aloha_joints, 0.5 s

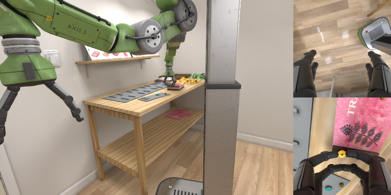R joints 74 24 42 8 31 -97 134, 226 -672 38, -1 11 -99, -100 -2 0, 14, tips 18 -15 130, 18 15 130, -18 5 129, -18 -5 129. L joints 56 -29 83 55 125 142 124, 291 509 195, 0 0 -100, -56 -83 0, 126, tips 18 74 147, 18 -74 147, -18 -74 147, -18 74 147. Torso joints 805. Base. Camera -43 743 324, 32 -91 -25, -95 -31 -7
[0.981, -0.501, 1.453, 0.967, 2.176, 2.478, 2.165, 1.00, 0.018, 0.074, 0.147, 0.018, -0.074, 0.147, -0.018, -0.074, 0.147, -0.018, 0.074, 0.147, 1.286, 0.420, 0.741, 0.141, 0.535, -1.685, 2.343, 0.11, 0.018, -0.015, 0.130, 0.018, 0.015, 0.130, -0.018, 0.005, 0.129, -0.018, -0.005, 0.129, 0.805, 0.000, 0.000, 0.000]

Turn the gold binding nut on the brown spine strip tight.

[0.981, -0.501, 1.453, 0.967, 2.176, 2.478, 2.165, 1.00, 0.018, 0.074, 0.147, 0.018, -0.074, 0.147, -0.018, -0.074, 0.147, -0.018, 0.074, 0.147, 1.295, 0.428, 0.788, 0.055, 0.558, -1.612, 2.827, 0.00, 0.018, -0.002, 0.122, 0.018, -0.005, 0.118, -0.018, -0.012, 0.117, -0.018, 0.012, 0.117, 0.805, 0.000, 0.000, 0.000]
